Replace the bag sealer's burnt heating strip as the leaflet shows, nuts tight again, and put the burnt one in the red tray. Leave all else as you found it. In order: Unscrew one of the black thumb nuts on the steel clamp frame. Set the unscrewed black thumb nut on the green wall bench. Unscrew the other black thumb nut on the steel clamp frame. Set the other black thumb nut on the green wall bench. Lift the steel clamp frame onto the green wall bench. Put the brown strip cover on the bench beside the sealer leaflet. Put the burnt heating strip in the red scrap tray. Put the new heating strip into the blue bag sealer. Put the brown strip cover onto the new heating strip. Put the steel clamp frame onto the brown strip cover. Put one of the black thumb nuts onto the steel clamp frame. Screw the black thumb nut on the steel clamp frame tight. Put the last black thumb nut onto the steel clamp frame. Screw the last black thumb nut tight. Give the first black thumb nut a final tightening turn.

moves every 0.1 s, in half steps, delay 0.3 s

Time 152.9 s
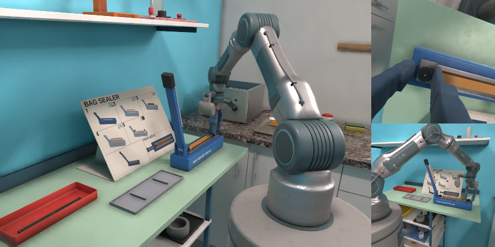C516 R531602571497600495449495414033e553491493

R471498517
R491498501
R514498485
R532496479
R533494485
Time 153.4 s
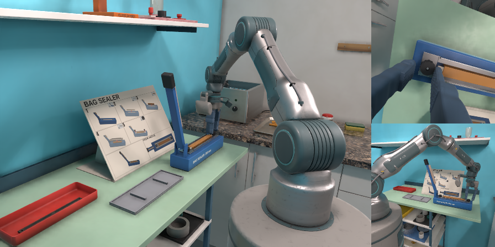C516 R528602573497600495449494414033e551494495

R512498500
R486498515
R471498522
R469498518
R489498502
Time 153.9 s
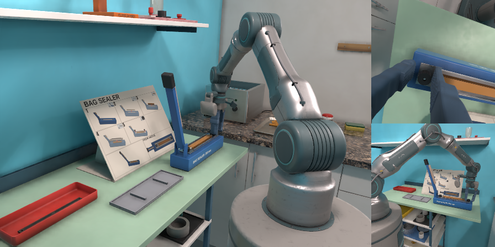C516 R533602571497600495450494414033e553491493

R514498485
R531496477
R533494485
R513498502
R486498515
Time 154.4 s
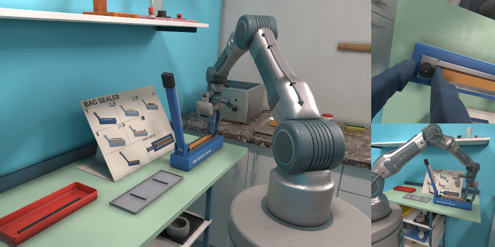C516 R530603571497600495449494414033e552492494

R468498521
R471498517
R491498501
R513496483
R532496479
